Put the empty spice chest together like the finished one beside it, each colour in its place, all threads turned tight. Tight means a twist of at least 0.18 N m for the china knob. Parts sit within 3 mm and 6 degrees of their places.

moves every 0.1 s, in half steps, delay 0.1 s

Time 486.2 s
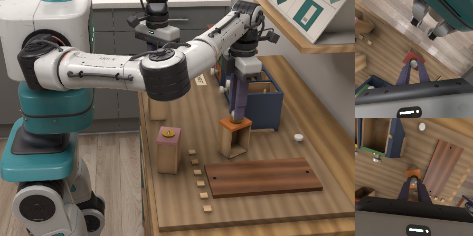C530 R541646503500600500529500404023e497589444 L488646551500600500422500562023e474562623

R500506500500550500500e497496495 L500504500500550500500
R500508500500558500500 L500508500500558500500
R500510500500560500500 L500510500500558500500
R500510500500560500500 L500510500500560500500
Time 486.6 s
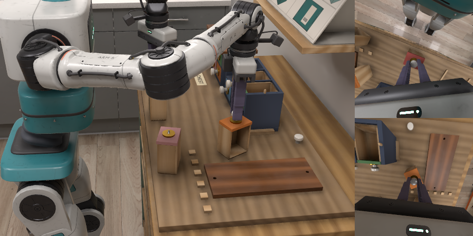C530 R541646503500600500494500400023e497589444 L488646551501600500447500585023e476566624

R500510500500560500500 L500510500500560502500
R500510500500560500500e498498498 L500510500500558502500
R500510500500558500500e498492500 L500510500500558502500
R500510498500558502500 L500510498502560500500
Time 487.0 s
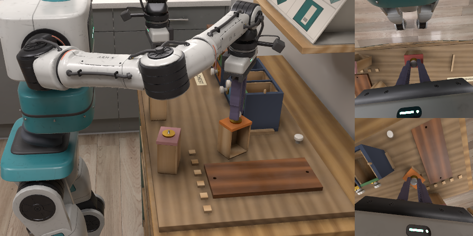C530 R541646503500600500451500413023e496588443 L488646551501600500489500599023e478569625

R500510498500560502500 L500510498502560500500e506512499
R500510500500560500500 L500510500500560502500e506512501
R500510500500560500500 L500510500500560502500
R500510500500560502500 L500510500500558502500
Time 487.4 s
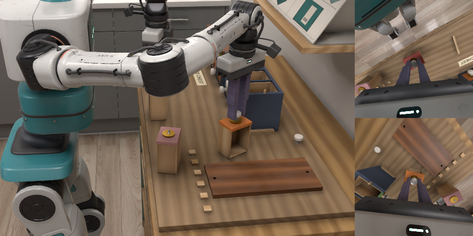C530 R541646503500600500418500443023e496587443 L488646551500600500534500594023e479572625

R500510498500558502500 L500510498500558500500
R500510498500558500500 L500510498502560500500
R500510498500560500500 L500510498502560502500
R500510498500560502500e498494500 L500510500500560502500
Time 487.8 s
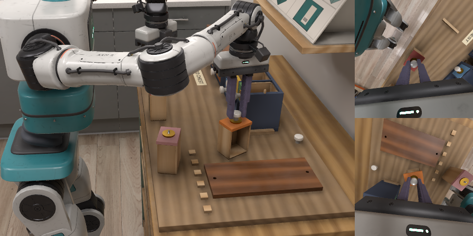C530 R541646503500600500401500484023e496587443 L488646551501600500571499570023e480575625

R500510500500560502500 L500510500500560500500
R500510500500560500500 L500510498500560500500
R500510498500558500500 L500510498502558500500
R500510498500558502500 L500510498500558500500
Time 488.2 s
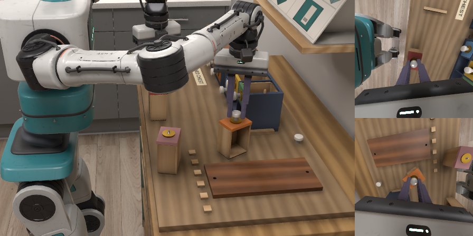C530 R541646503500600500404500528023e496586443 L488646551501600500595499532023e481578626

R500510498500560502500 L500510500500560502500
R500510500500560500500e498494500 L500510500500560502500
R500510500500560500500e498492500 L498510498500560500500e502508498
R500510500500560502500e498494500 L498510498500560500500
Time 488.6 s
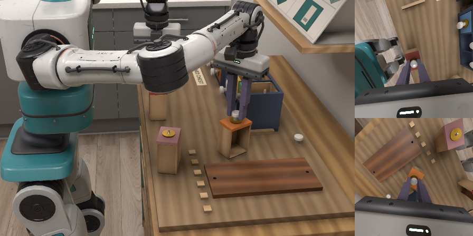C530 R541646503501600500426500567023e496584444 L488646551500600500599500488023e482581626

R500510498500560502500 L498510500500560502500
R498510500500560502500 L500510500500560502500
R498510500500558502500 L498510500502560502500
R498510500500558502500 L498510500502558502500
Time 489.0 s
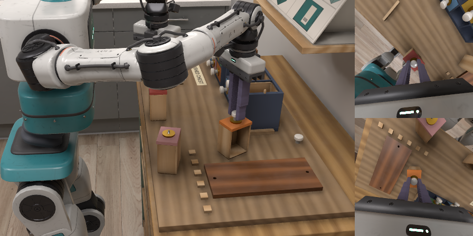C530 R541646503501600500462500593023e495583444 L488646551501600500584500446023e482583626

R500510500500560502500 L498510500500558502500
R500510500500560502500 L498510500500560502500
R498510500500560500500e498494500 L498510500500560502500
R498510500500560500500e496492497 L498510500500560502500
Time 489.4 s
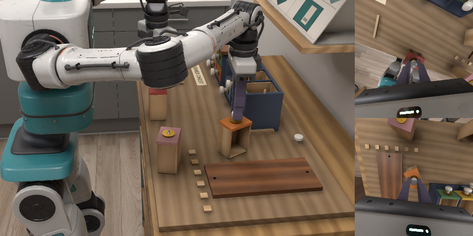C530 R541647503500600500506500600023e495582444 L488646551501600500553500415023e483586626

R500510500502558502500e498498498 L498510500500560502500
R500510500502558502500e500498500 L498510500500560500500
R498510500500560502500 L498510500500560500500
R498510500500560500500 L500510500500558502500
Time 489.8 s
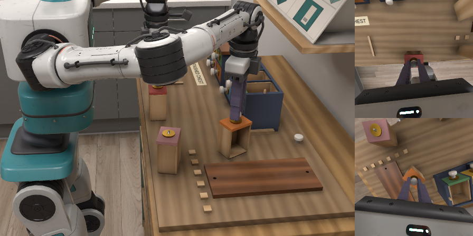C530 R541647503500600500549500587023e495581444 L488646551501600500510500401023e484588625

R500510500500560500500 L500510500500558502500
R500510500500560502500 L498510500500560502500
R500510500500560502500e496492499 L498508500500560502500
R500508500500558500500 L498508500500560502500
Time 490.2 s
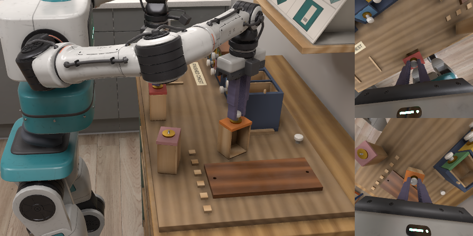C530 R541647503500600500582500557023e495580444 L488646551501600500466500406023e484590625

R500506500500558500500 L498506502500560502500
R500506500500560500500 L500504502500558500500
R500504500500556500512 L500504502502554500512
R500504500500534500500 L500504502502534500500e500498498
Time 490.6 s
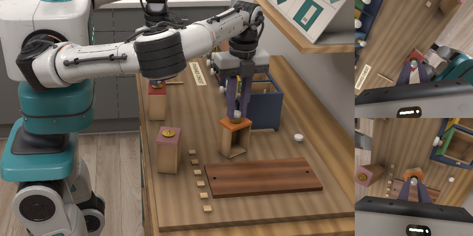C530 R541647503500600500599500517023e494579444 L488646551500600500429500429023e485592625

R500504500500512500500
L500502502500502500500
hold
hold
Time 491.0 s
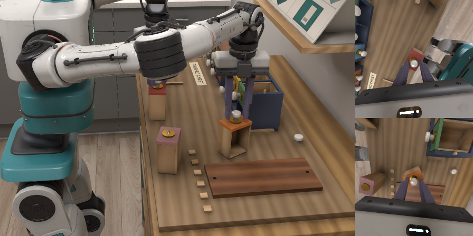C530 R541647503500600500600500507035e494579444 L488647551500600500422500437035e484592625

hold
R500498500500452500500 L500500500500452500500
R500496500500402500500e502508498 L500498500500402500500
R500498500500386500500 L500498500500386500500
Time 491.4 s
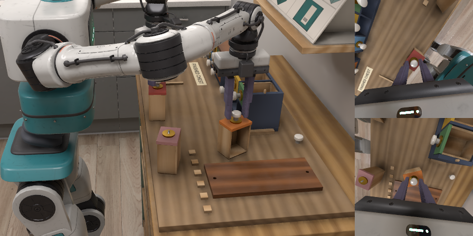C530 R541646503500600500591500542035e495580444 L488646551500600500450500414035e484590625

R500500500500384500500e502508498 L500498500500386500500
R500502500500384500500 L502500500500384500500
R500500500500384500500 L500500500500384500500
R498502500500384502500e502508500 L500500500500384500500e493478503
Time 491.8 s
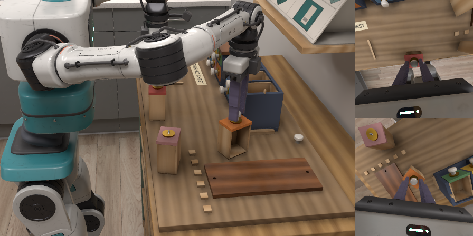C530 R541646503500600500526500597035e495583444 L488646551500600501534500406035e483586625

R500500500500384500500 L500502500500384500500
R502500500500384500500 L500500500498384500500
R500500500500384500500e502506500 L500500500498386500500
R500500500500384500500 L500500500500386500500
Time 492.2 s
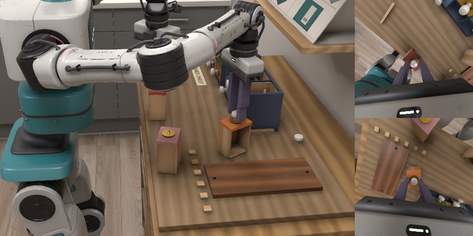C530 R541647503500600500441500581035e496584444 L488646551500600500594500467035e482581626

R500500500500384498500 L500500500500384500500e490468499
R500502500500384500500 L500500500500384500500
R500500500500384500500e502502502 L500500500500384500500
R500500500500384500500 L500500500500386500500
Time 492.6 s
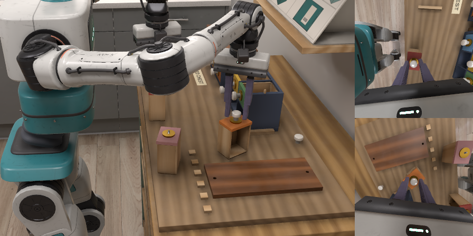C530 R541647503499600500400499506035e496586444 L488646551500600500586500552035e480575625

R500500500500384498500 L500500500500386500500
R500502500500386500500 L500500498500384498500
R500500500500386500500e500502500 L500500500500384498500
R500500500500384500500 L498500500500386500500
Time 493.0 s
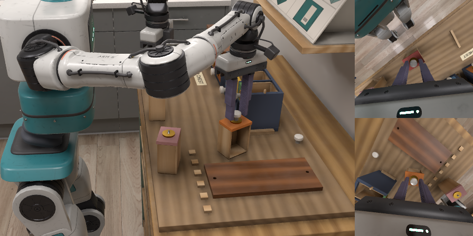C530 R541647503499600500431500427035e496588444 L488646551500600501515499599035e478569625

R500498500500384498500 L500500500500386500500e485466494
R500502500500384500500 L500500500500384500500
R500500500500392500465 L500500500500392500465
R500500500500432500500e500498500 L500500500500434500500
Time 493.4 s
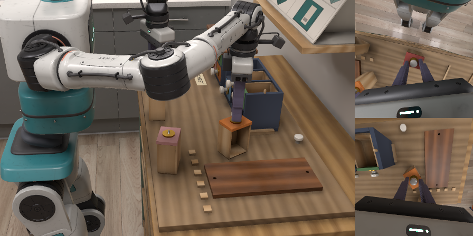C530 R541646503500600500510500401035e497590444 L488646551500600500435500576035e475562623

L500500500500476500500
hold
hold
hold
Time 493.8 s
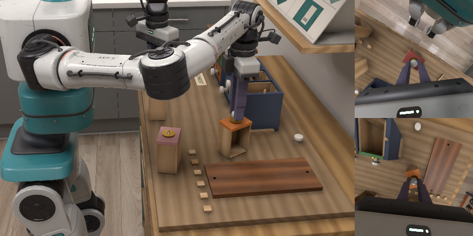C530 R541646503500600500520500402024e497589444 L488646551500600500428500569024e474561622

hold
hold
R500512500500548500500 L500510500500550500500
R500520500500596500500 L500520500500598500500
R500522500502614500500 L500520500500614500500
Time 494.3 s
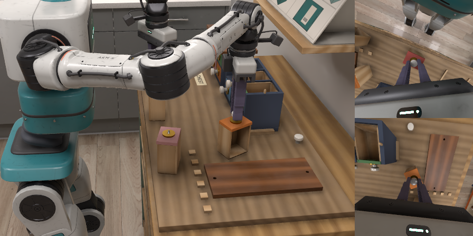C530 R541646503501600500485500401024e497589444 L488646551501600500457500590024e476565623

R500522500502616502500e498498498 L500522502500616502500
R500522500499616504500 L500522502500618502500
R500522500499616504500 L500522502500618502500e513536506
R500522498500618502500 L500522502502616502500e512532504
